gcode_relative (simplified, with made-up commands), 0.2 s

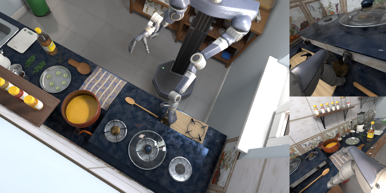R 427 -338 333, 70 31 -64, 45 -89 6, 96, tips 15 -12 123, 21 106 124, 4 106 125, -13 107 122, -28 104 102. L 730 11 21, 26 -27 -93, -73 -68 0, 40, tips 15 -9 125, 15 -84 126, 6 -44 66, -10 -40 58, -21 -40 53. Base. Camera 1107 -106 1386, -35 -7 -93, -37 93 7

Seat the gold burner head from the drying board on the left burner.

T2 G91 G1 X-21.4 Y3.1 Z17.3 A0.0 B-0.3 C0.0 S24.9
T2 M100 (middle) 0.0 0.0 -1.4
T2 M100 (little) -0.4 -0.7 -1.0
